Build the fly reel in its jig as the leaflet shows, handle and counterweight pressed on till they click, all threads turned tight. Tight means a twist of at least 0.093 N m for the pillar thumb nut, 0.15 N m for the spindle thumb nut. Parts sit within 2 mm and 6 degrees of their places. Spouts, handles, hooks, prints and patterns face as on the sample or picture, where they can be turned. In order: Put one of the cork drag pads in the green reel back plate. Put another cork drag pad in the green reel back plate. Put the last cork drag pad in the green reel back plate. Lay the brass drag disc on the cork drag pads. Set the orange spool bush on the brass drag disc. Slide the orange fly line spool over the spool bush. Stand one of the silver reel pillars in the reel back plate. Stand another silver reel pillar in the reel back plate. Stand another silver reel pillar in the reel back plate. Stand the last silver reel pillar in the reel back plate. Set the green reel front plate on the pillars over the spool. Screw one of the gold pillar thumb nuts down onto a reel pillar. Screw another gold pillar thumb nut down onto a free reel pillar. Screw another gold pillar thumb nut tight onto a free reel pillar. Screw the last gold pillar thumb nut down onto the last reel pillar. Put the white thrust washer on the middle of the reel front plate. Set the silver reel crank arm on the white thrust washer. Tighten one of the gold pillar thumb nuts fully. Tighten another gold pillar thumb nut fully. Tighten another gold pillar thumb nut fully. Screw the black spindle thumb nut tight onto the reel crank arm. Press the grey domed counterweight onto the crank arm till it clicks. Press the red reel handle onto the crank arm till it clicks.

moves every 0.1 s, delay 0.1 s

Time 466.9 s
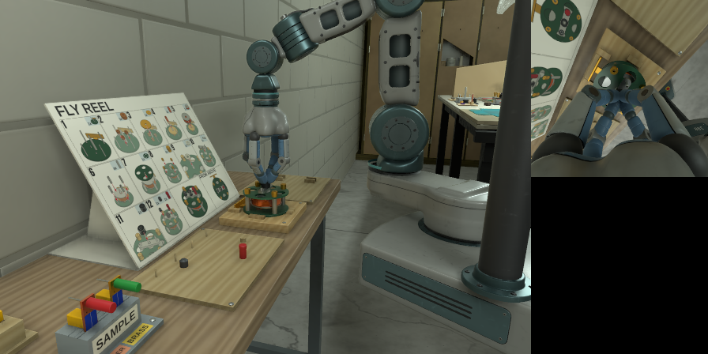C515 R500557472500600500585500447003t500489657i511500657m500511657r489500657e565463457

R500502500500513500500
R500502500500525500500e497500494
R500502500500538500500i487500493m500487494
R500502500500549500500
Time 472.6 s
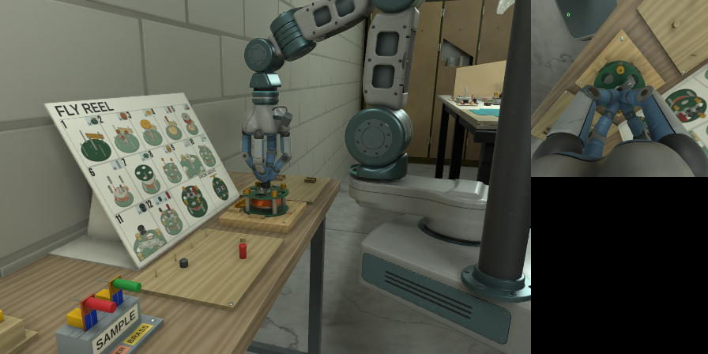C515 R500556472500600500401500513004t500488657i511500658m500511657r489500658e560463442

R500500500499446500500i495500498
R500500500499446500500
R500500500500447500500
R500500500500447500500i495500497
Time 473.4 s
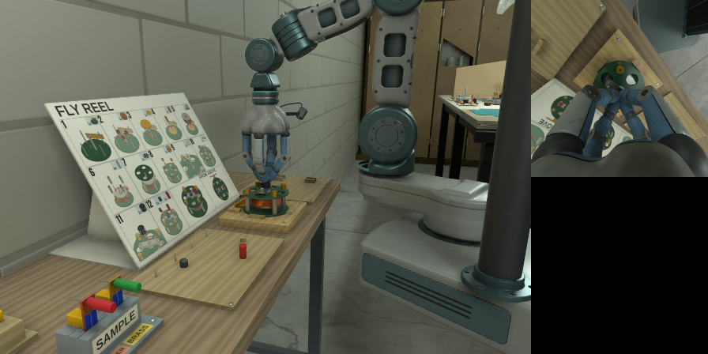C515 R500556472500600500488500401004t500488657i511500657m500511658r489500658e564463452

R500500500500446500500
R500499500500446501500
R500500500500448500500m500496497
R500500500500454500500
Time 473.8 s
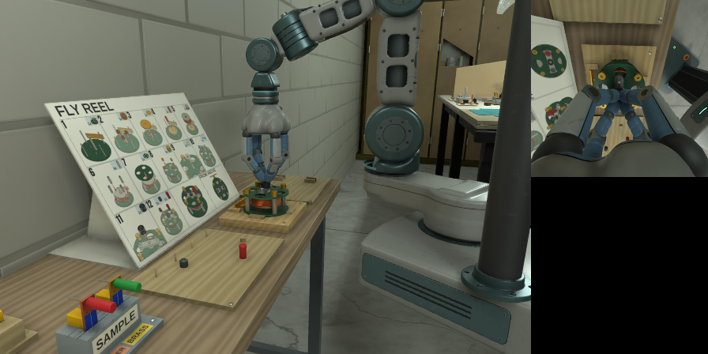C515 R500556472500600500561500421004t500488657i511500657m500511658r489500658e565463455

R500501500500463500500
R500504500500479500500
R500508500500493500500
R500506500
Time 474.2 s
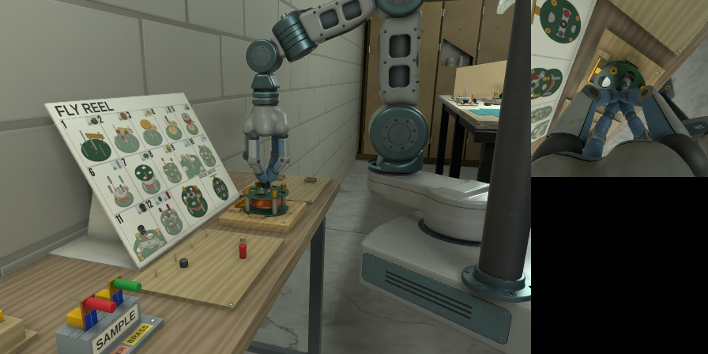C515 R500557472500600500585500447004t500488657i511500657m500512657r490500657e564463457

Rt500503498i493500497m500493497r507500497
Rt500506497i488500494m500488495r512500494
Rt500507496i487500493m500487494r513500493
R500504500500502500500i486500493
R500504500500512500500m500487493r514500493
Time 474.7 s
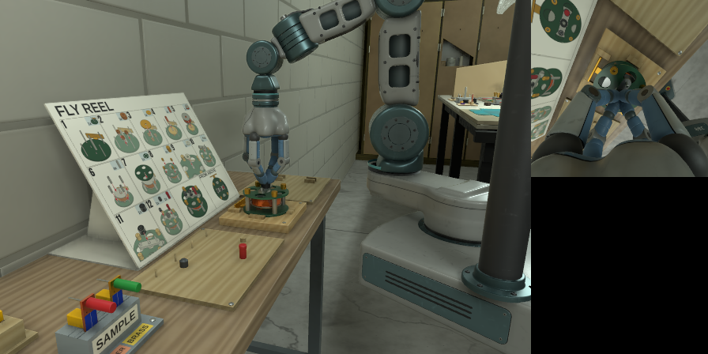C515 R500557472500600500584500446003t500489657i511500657m500510657r490500657e565463457

R500504500500525500500
R500504500499539500500t500508496
R500504500499549500500
R500504500500554499500e494500489
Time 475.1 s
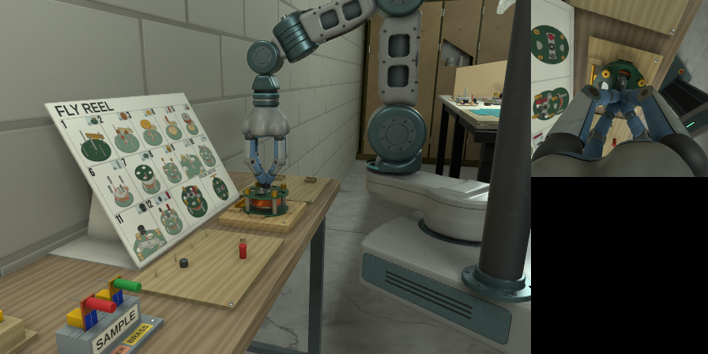C515 R500557472499600500556500417003t500489657i511500657m500510657r490500658e565463456

R500504500500555499500
R500504500500555499500
R501504500500555500500
R501504500500555500500
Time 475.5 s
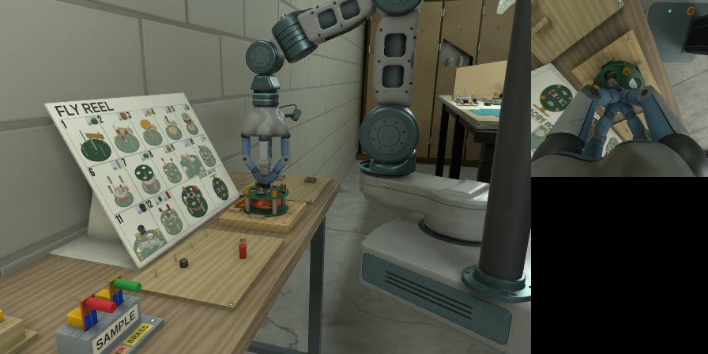C515 R500557472499600500472500404003t500489657i511500657m500510657r490500658e563463451

R501504500500555499500
R500504500499555499500
R500504500499556500500t500507497r514500493
R501504500500556500500
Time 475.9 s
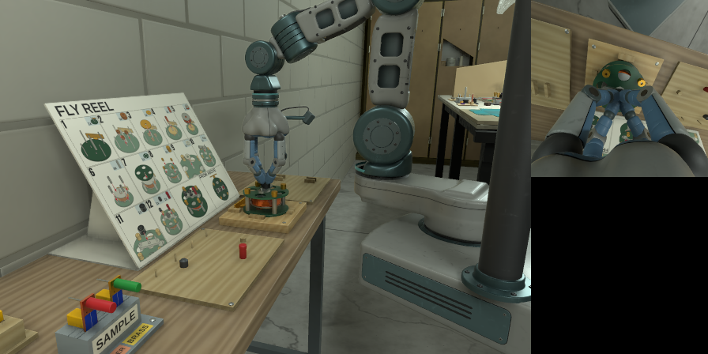C515 R500557472499600500412499452002t500489657i511500657m500510657r490500658e561463447

R500505499500555499500
R500505500500555499500
R501505500499555499500
R501505499499556500500
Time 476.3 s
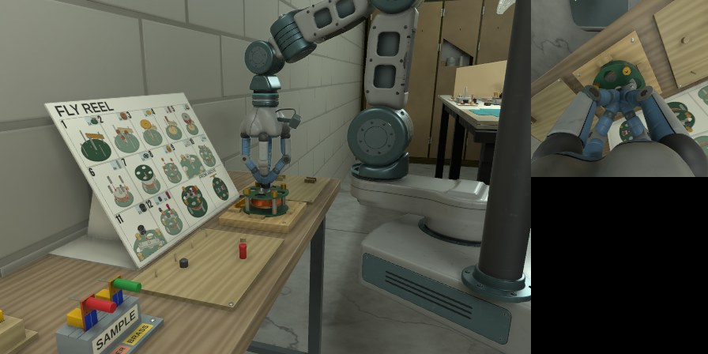C515 R500557472500600500404500528002t500489657i510500657m500510657r490500658e559463442

R501505499500556500500
R501505499500555499500
R500505499499555499500
R500505499499556500500
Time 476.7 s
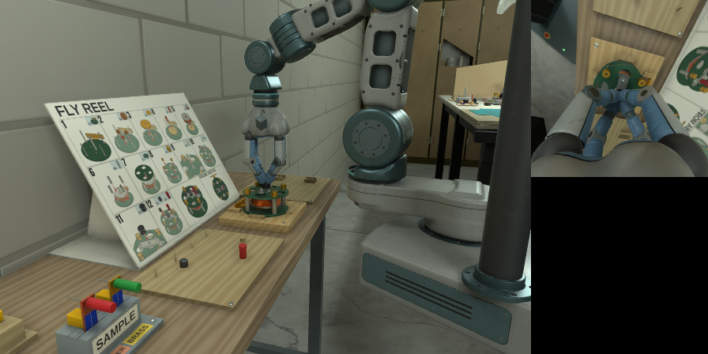C515 R500557472500600500452500588002t500489657i510500657m500510657r490500658e556463438

R501505499500556500500
R500505499500555500500
R500505500499555500500
R500505500499555500500
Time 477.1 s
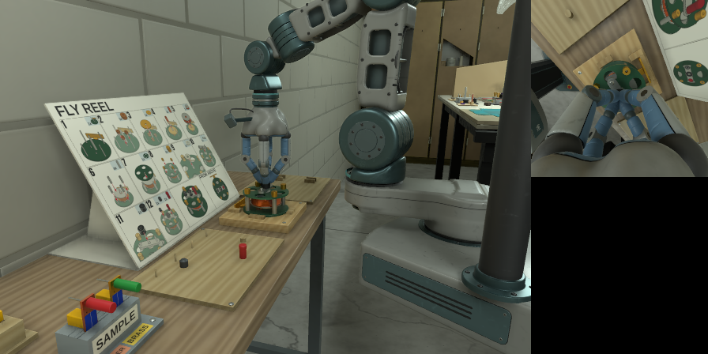C515 R500557472500600500529500596002t500489657i510500657m500510657r490500658e554463434

R500505499500555500500
R500505499500556500500
R500505500500556500500
R500505500500555500500
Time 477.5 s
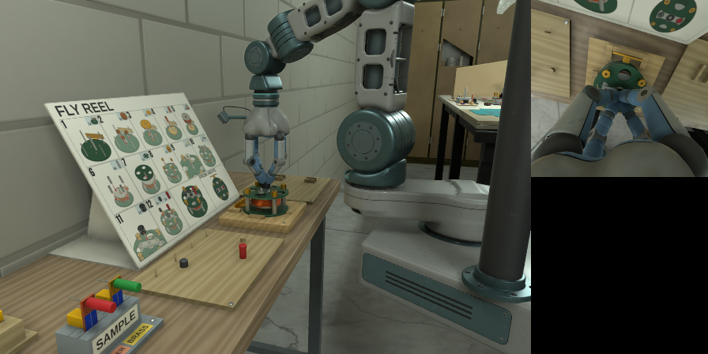C515 R500557472500600500588500547002t500489657i510500657m500510657r490500658e551463430

R499505499500554500500
R500505500500548500500
R500506500500539499500
R500506500500523499500
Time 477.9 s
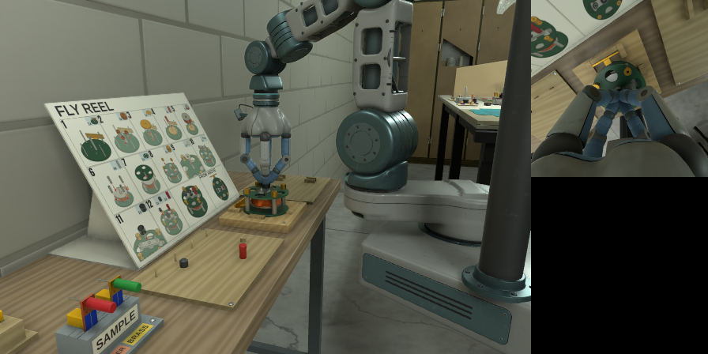C515 R500557472500600500599500488002t500489657i511500658m500510657r490500658e549463428

R500505500500509500500
hold
hold
R500500500
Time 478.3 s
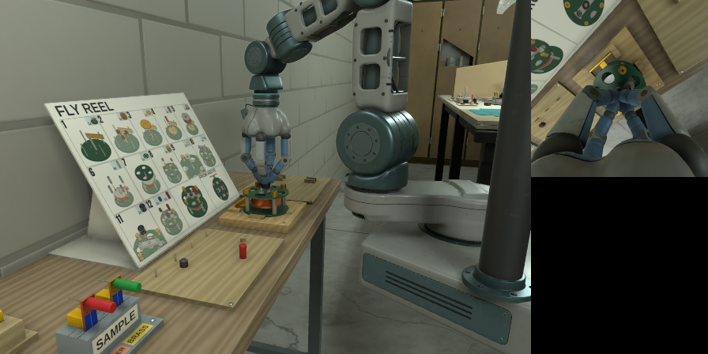C515 R500557472500600500597500475002t500489657i510500657m500510657r490500658e549463427

R500496500500500499500t500502498i493500496m500493496r507500496
R500496500500492500500t500493500i505500499m500505499r495500499
R500497500500481500500t500487500i513500500m500513500r486500499
R500499500500470500500t500488501i513500500m500513500r486500500
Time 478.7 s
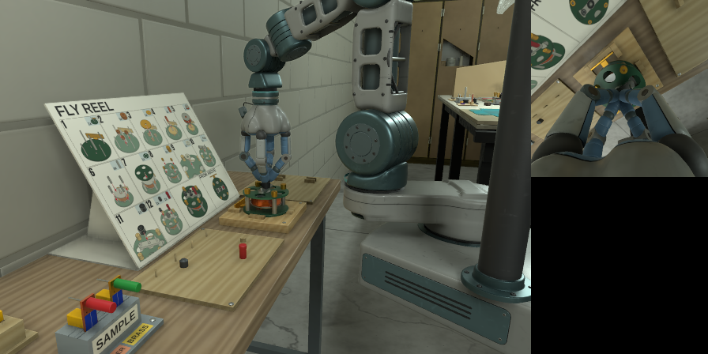C515 R500556472500600500599500488012t500483657i514500657m500514657r486500657e549463427

R500500500500463500500m500510501
R500500500500460500500
R500500501500460500500
R500500500500464500500
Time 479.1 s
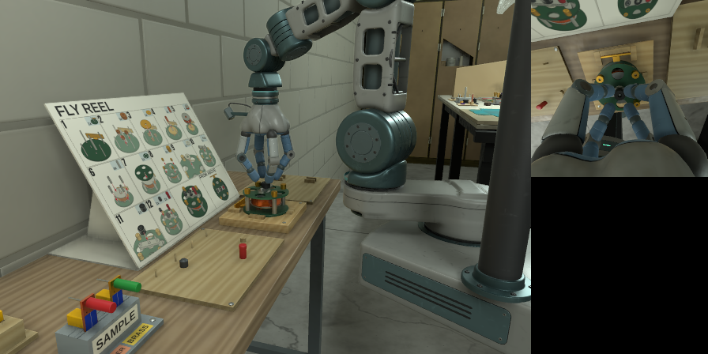C515 R500556472500600500590500543029t500476658i524500657m500524657r475500658e551463429

R500501500500471500500
R501504500500483500500
R500507500
R500508500
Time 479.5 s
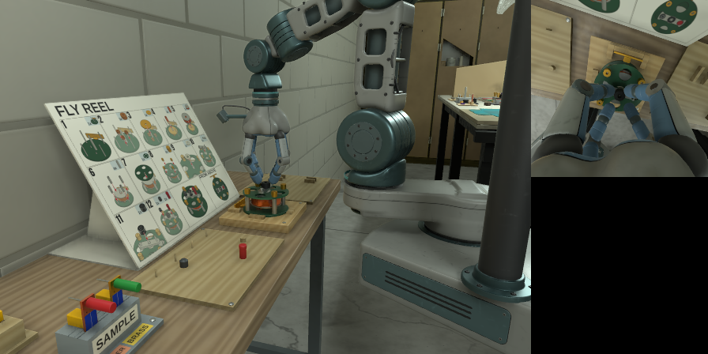C515 R500558472500600500575500566029t500476658i524500657m500524657r475500658e552463431

R500508500
R500505500
R500502500
hold
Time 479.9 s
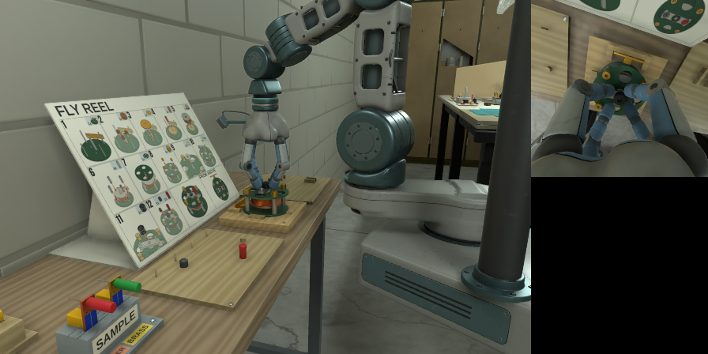C515 R500560472500600500575500566029t500476658i524500657m500524657r475500658e551463431

hold
Rt500505500i490500500m500490500r511500500
hold
Rt500506500i495500500m500495500r506500500
Rt500506500i500500499
Rt500506500i500500499m500500499
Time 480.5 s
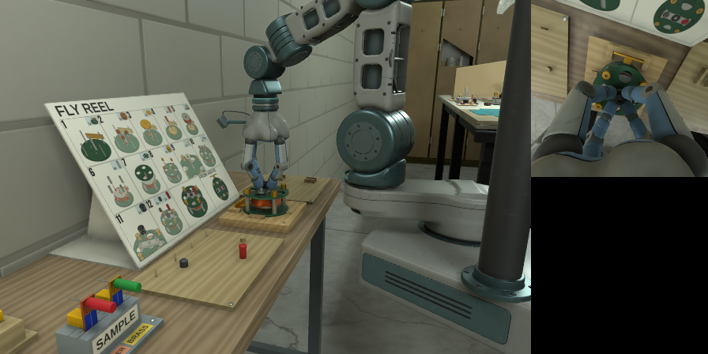C515 R500560472500600500575500566019t500481658i519500658m500519658r482500659e551463431

Rt500505497i489500495m500489495r511500495
Rt500509494i480500491m500480490r519500490
Rt500512491i475500487m500474486r525500486
R500500500500504500500t500512493i477500488m500476487r523500487
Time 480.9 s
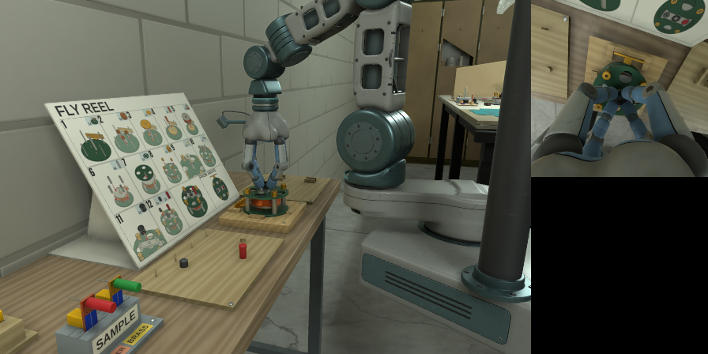C515 R500560472500600500575500566015t500483657i517500657m500517658r483500658e551463431

R500500500500511500500
R500499500500520500500m500478488
R500499500500527500500
R500500500500529500500
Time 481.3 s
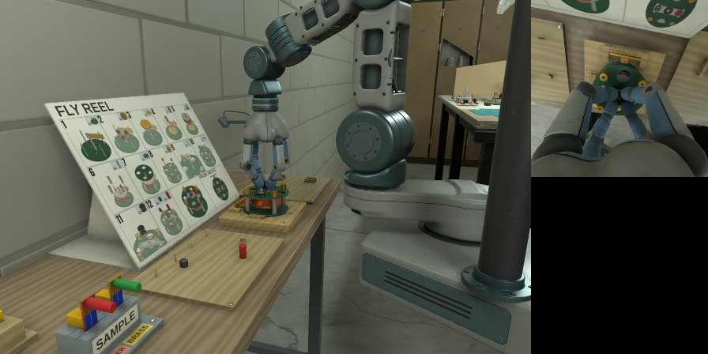C515 R500560472500600500587500549014t500483656i517500657m500517657r484500658e550463430

R500500500500527500500
R500499500500519500500
R500499500500509501500
hold
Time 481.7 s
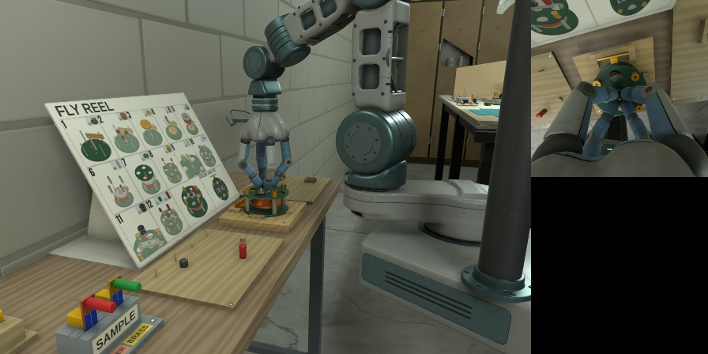C515 R500560472501600500598499519014t500483656i517500657m500517657r484500658e549463429

hold
hold
Rt500509496i483501491m500483491r517501491
Rt500503498i494500497m500494497r506500497
Rt500499500i501500500m500501500r499500500
